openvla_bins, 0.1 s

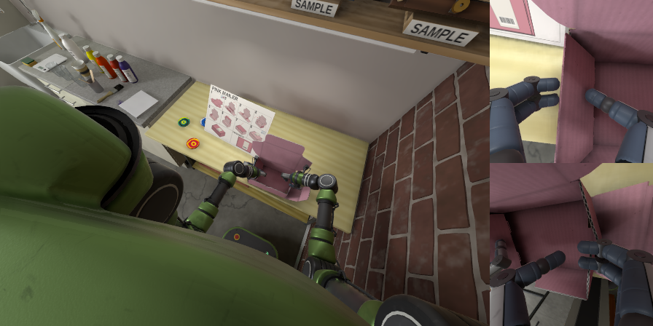R 234 101 910, -24 20 95, 85 52 11, 15, tips 0 -16 129, 12 16 131, -12 16 131. L 60 30 972, 21 -12 97, 90 41 -14, 32, tips 0 26 128, 12 -22 129, -12 -22 129. Base. Camera 916, 0 -46 -89

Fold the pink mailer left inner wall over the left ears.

128 128 128 128 128 128 36 128 128 128 128 128 128 128 128 128 128 128 128 128 128 128 53 128 128 128 128 128 128 128 128 128 128 128 128
